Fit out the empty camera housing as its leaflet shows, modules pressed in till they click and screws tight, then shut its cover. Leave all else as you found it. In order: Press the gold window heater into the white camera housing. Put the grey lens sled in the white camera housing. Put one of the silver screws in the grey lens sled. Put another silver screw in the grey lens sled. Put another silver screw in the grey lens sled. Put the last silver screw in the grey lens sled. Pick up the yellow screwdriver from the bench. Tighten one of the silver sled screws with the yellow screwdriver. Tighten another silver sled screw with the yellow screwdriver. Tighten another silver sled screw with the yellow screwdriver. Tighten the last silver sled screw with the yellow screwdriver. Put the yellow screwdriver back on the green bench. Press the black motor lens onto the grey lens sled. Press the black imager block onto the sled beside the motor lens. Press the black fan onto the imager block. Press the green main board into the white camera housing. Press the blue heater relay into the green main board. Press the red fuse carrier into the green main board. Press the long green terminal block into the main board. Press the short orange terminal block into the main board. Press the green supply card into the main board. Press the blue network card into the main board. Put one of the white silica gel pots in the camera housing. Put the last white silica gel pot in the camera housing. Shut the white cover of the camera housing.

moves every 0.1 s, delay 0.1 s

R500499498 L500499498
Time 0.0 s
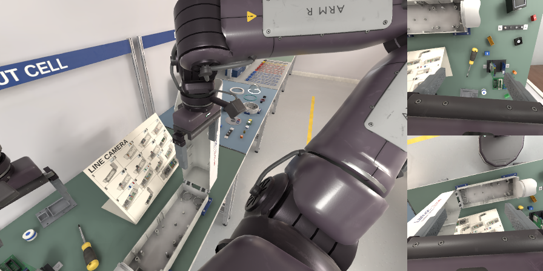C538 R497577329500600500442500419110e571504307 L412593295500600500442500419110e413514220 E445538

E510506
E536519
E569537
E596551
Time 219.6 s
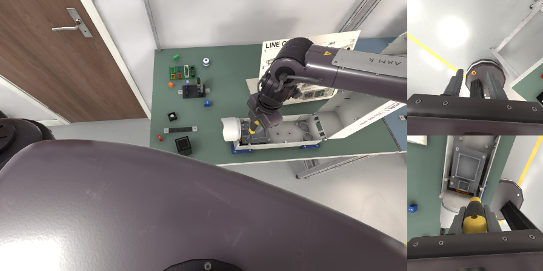C566 R546642320499600500531500405031e599544278 L378640293500600499577500564043e380529232 E520566

R500501500500554499500
R501501500500554500500e498500501
R501501500500555500500e497498502
R501501500500555500500e497498502
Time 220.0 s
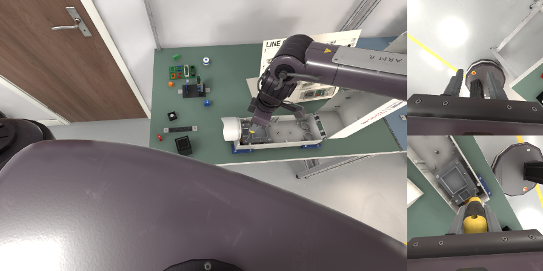C566 R546640321500600500450500413031e599543278 L378639293500600499577500564043e381527232 E520566

R501501499500554500500e498502501
R502501499500554500500e500503500
R502501499500551500500e498500501
R501501499500532500500
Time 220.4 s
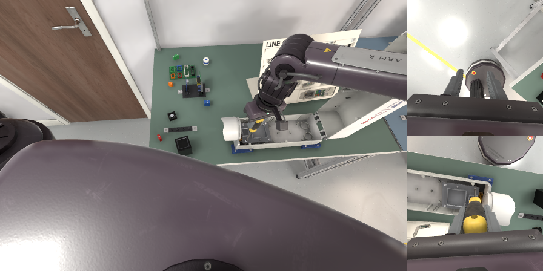C566 R546641322500600500402500479031e599543278 L378639293500600499577500564043e381528232 E520566

hold
hold
hold
R501498498500497500500
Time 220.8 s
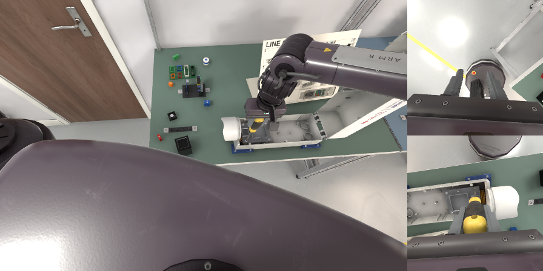C566 R546641322500600500400500498031e599543279 L378639293500600499577500564043e381527232 E520566

R500495498500490500500
R500495498500472500500
R499497498500454500500e494485503
R498498498500447501500
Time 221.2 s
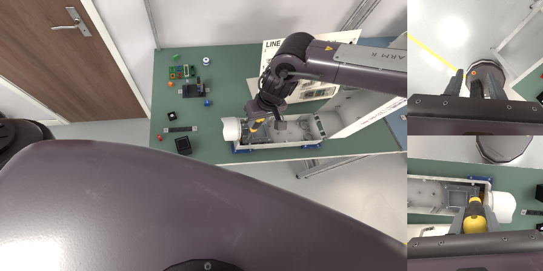C566 R546639321500600500405500467031e598541278 L378639293500600499577500564043e380527232 E520566

R499498497500446500500
R500499497500445500500e494485502
R501499497500445500500
R501499497500446500500
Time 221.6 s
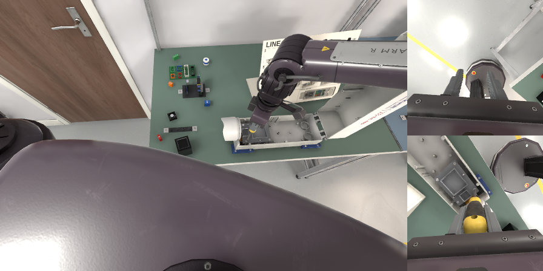C566 R546639321500600500462500408031e596535279 L378639293500600499577500564043e381527232 E520566

R501499497501446501500e492484501
R501499497500445501500
R501499497500445500500
R502499497500446500500
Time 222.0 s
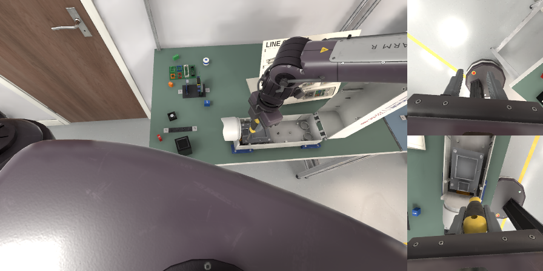C566 R546639320500600499544499410031e593528280 L378639293500600499577500564043e380527232 E520566

R502499498501446500500e497494500
R502499498501445500500e501501500
R503499498500445500500e501502500
R503499499500446500500e500501500
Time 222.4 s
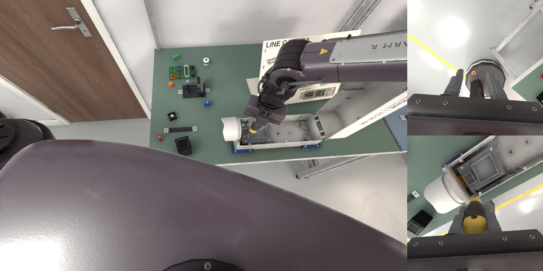C566 R546640320500600500596500474031e592525280 L378639293500600499577500564043e381527232 E520566

R503499500500446501500e500501500
R502499500500445501500e498499501
R502499500500445500500e499501501
R501499499500445500500e500503501
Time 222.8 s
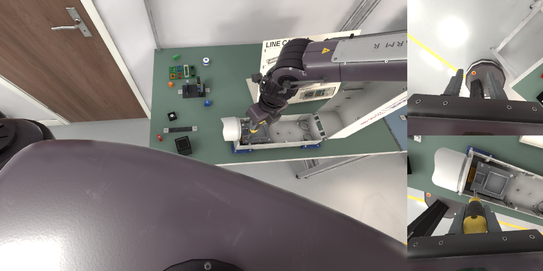C566 R547640320500600500584500555031e592525279 L378639293500600499577500564043e380527232 E520566

R501500499500445500500e499501501
R501500500500445500500e499501501
R501500501500449500500
R501502500500469501500
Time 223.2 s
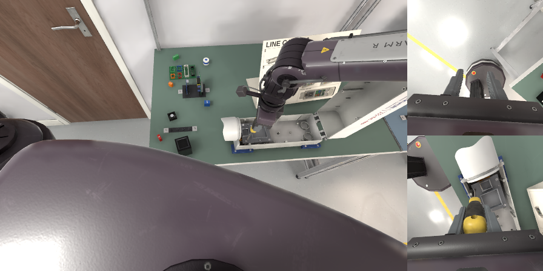C566 R547640321500600500515500599031e592526280 L378639293500600499577500564043e380527232 E520566

R500505499500494501500
R500505497500523500500
R500502497501545500500
R501502497501554500500
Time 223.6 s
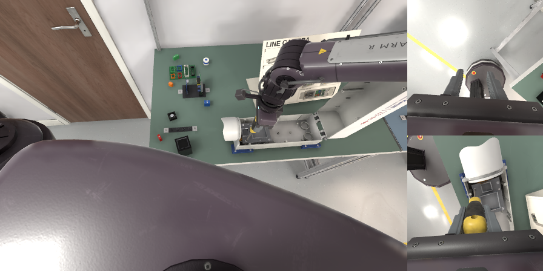C566 R547641321501600500522500597031e591526280 L378639293500600499577500564043e381527232 E520566

R501502498500556501500
R500502498500556501500
R500502497501556500500
R499502497501557500500
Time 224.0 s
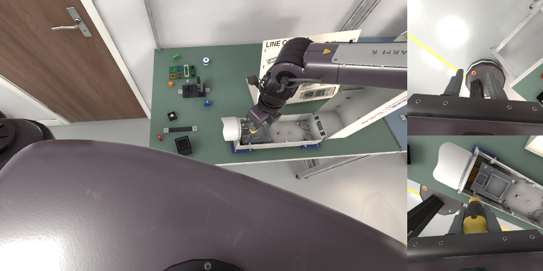C566 R547641320500600499588500548031e596534279 L378639293500600499577500564043e380527232 E520566

R499502498500557500500e503511500
R499502499500556500500
R499502499500556500500e502512500
R500502499500557500500
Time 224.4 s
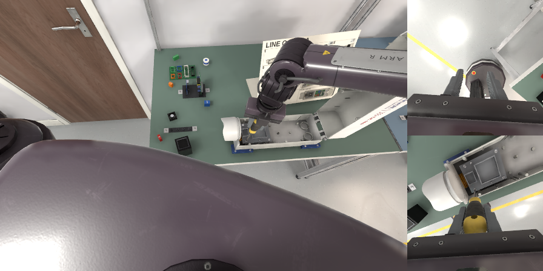C566 R546641320500600500594500465031e598540279 L378640293500600499577500564043e380528232 E520566

R500502499501556500500
R500502499501556500500e498503501
R500502500500557500500
R501502500500557500500e497500502
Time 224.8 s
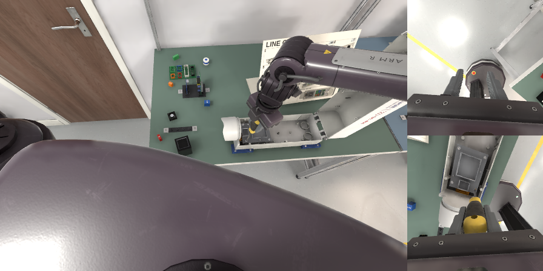C566 R545640320500600500535500406031e599542278 L378639293500600499577500564043e380527232 E520566

R501502500500556500500
R501502500500556500500e499502501
R501502500500556500500e499501501
R502502500500556500500e499499501
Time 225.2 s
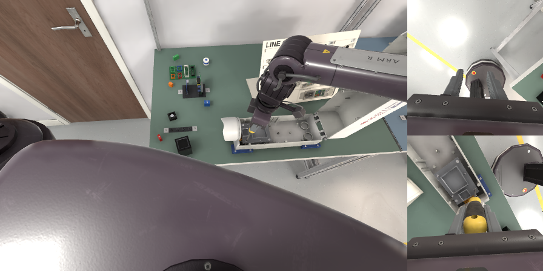C566 R546641321500600500452500412031e599544279 L378639293500600499577500564043e380527232 E520566

R502502499500556500500e498501501
R502502499500556500500e498501501
R502502499500553500500e498502501
R501502499500533500500
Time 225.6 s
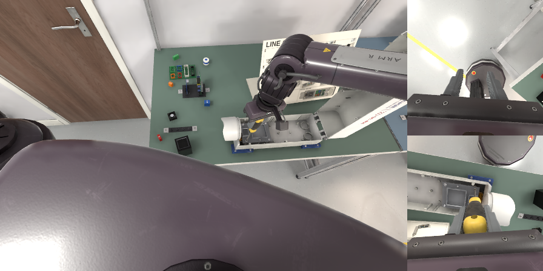C566 R546641322500600500402500478031e599543279 L378639293500600499577500564043e381527232 E520566

hold
R501502498
hold
hold
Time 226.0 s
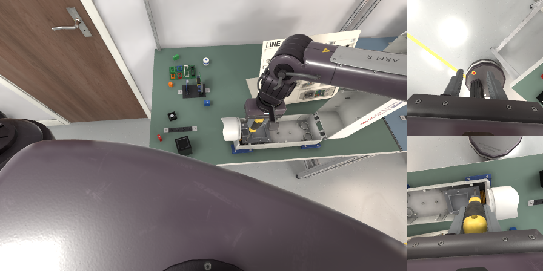C566 R546641322500600500400500497031e599544279 L378639293500600499577500564043e380528232 E520566

R500498498500498500500
R500495498500491500500
R500495498500473500500
R500497497500455500500e496487502
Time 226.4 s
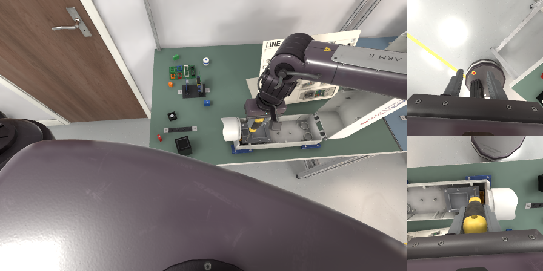C566 R546640321500600499401500485031e598543278 L378639293500600499577500564043e380527232 E520566

R499498497501447501500
R499499497500446501500e494484502
R500500497500446500500
R501499498500445500500
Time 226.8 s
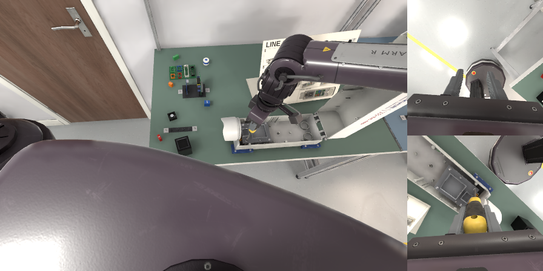C566 R545640321500600500443500418031e597537279 L378639293500600499577500564043e380527232 E520566

R501499497500445500500
R501499497501446500500e491484502
R501499497501446500500
R501499497500445500500
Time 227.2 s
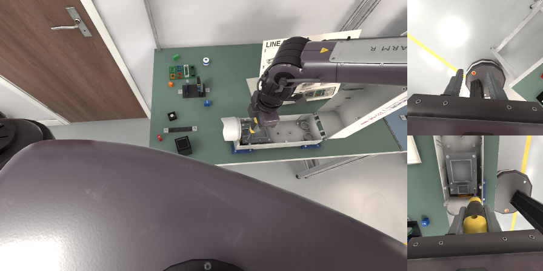C566 R545640320500600500524500403031e594531280 L378639293500600499577500564043e380527232 E520566

R502499497500445500500
R502499498500446501500e496492500
R502499499500446501500e500500500
R503499499500445500500
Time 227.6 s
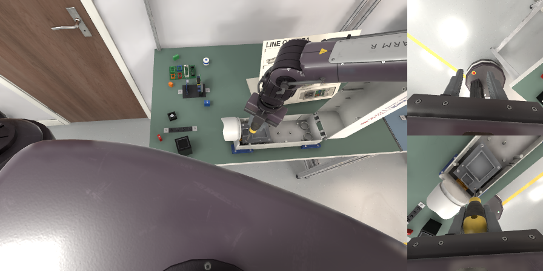C566 R546640320500600500588500453031e591525280 L378639293500600499577500564043e381527232 E520566

R503499498501445500500e500500500
R502499499501445500500e505505499
R502500499500445500500
R502499500500446500500e499501501
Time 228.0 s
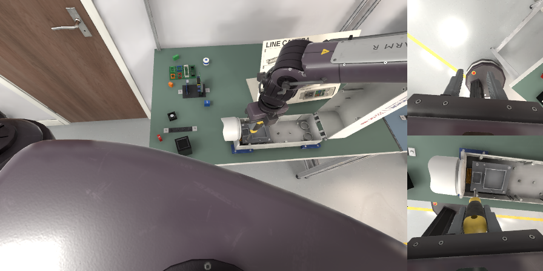C566 R547640320500600500593500536031e592526279 L378639293500600499577500564043e380527232 E520566

R501498500500446500500
R502499500500445500500e499501501
R501499500500445500500e503505500
R501501500500449501500
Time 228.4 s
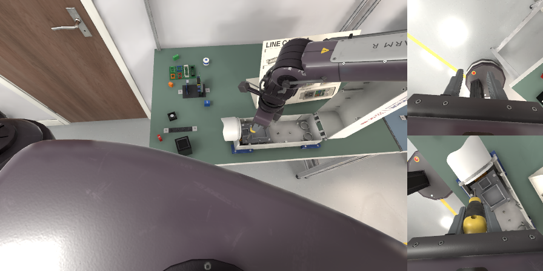C566 R547640320500600500535500594031e592525280 L378639293500600499577500564043e381527232 E520566

R501503500500469500500
R500505499500494500500
R500504497500522500500
R501502497501545500500
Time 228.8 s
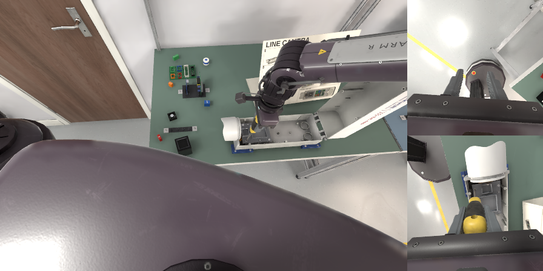C566 R547641321500600499505500600031e591526280 L378639293500600499577500564043e381527232 E520566

R501502497501554501500
R501502498500556501500
R500502498500557500500
R499502498500557500500
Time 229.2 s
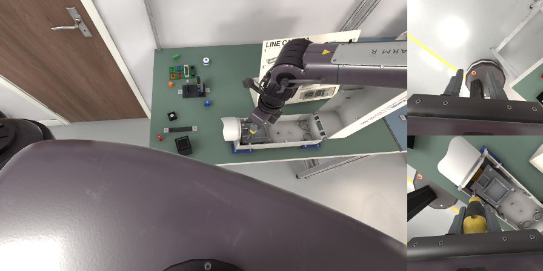C566 R547641320500600499576500565031e595532279 L378639293500600499577500564043e380527232 E520566

R499502498501556500500
R499502498501556500500e504511499
R500502498501557500500
R500502499500557500500e504512499
